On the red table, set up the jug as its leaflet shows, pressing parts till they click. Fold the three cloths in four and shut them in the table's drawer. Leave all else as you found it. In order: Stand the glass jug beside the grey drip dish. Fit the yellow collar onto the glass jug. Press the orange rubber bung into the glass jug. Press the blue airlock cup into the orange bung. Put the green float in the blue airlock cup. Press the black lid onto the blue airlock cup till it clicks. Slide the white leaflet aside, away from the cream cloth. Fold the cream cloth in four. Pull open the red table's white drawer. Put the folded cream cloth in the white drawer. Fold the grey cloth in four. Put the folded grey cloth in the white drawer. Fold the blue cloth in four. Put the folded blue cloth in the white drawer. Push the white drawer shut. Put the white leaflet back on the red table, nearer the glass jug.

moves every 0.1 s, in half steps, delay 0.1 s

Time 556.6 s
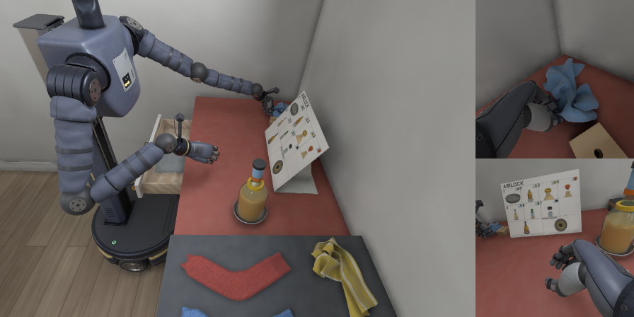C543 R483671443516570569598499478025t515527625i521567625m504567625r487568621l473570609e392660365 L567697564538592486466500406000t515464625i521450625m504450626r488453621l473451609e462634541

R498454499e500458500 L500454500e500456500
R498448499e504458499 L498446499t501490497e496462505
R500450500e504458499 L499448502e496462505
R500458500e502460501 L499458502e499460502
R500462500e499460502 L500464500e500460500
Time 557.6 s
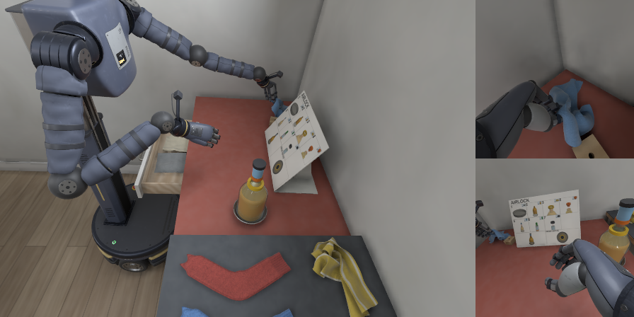C543 R483648443516570569598499478025t515527625i521567625m504567625r487568621l473570609e392639365 L567674564538592486466500406000t515464625i521450626m504450626r488453621l473451609e462613542

hold
Lt501488497
hold
hold
hold
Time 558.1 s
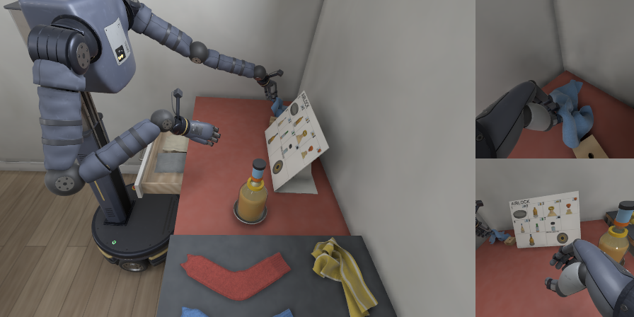C543 R483647443516570569598499478025t515527625i521567625m504567625r487568621l473570609e392636365 L567673564538592486466500406000t515463626i521450626m504450626r488453621l473451609e462609541

Lt501488496i500507497
L500498500t501486495i499508497
L501484503498500499500t501485495i499509497m501505498
L502470505499502497500t501484495
L504462508499504497500
L501462509499504497500i499509496
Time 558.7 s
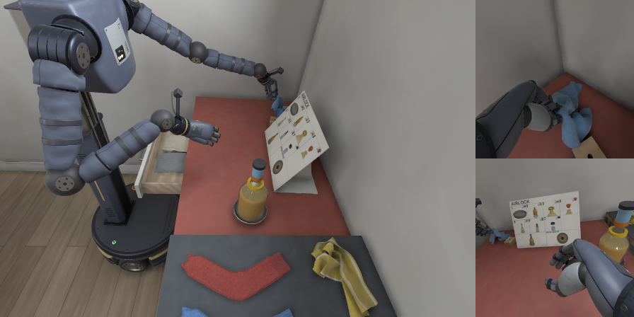C543 R483647443516570569598499478025t515527625i521567625m504567625r487568621l473570609e392636365 L568670564539591486466500406000t515463625i521450625m504451626r488453621l473451609e461610543

L504456508499504496500t501482494m500505497
L504456508499504496500
L504452508497506497500
L504450508497506497500t501483494i498511496
L504446508499504497500
